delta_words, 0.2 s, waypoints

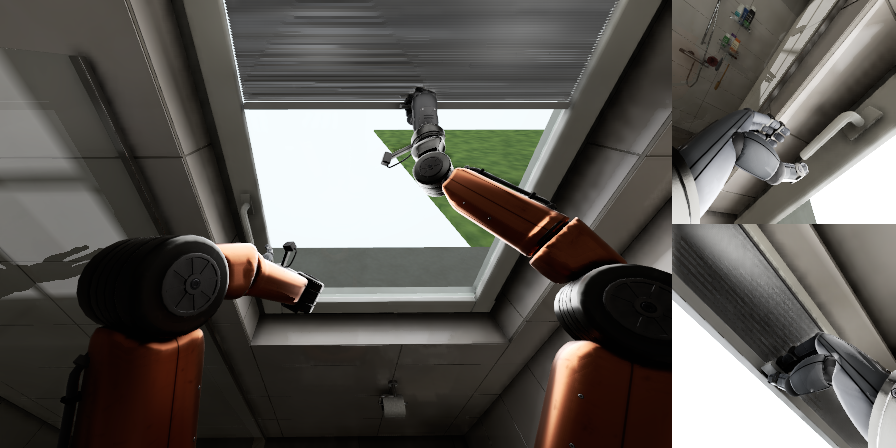R 176 43 609, -4 -1 100, 2 -100 -1, 1, tips 12 30 104, 17 43 105, 4 44 103, -10 44 102. L -222 392 493, -26 5 96, 96 -6 26, 44, tips 12 -11 104, 18 -67 105, 3 -67 105, -10 -68 102. Camera 1932, 0 53 85, 100 0 0

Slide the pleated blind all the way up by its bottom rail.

R right 1 up 52 tipaway 1 close 1t506536479i498479488m500495497r501496498 L left 14 down 33 away 15 tipaway 1 ccw 4 tipleft 2 open 1t500500500i500499500m500500500r500500500
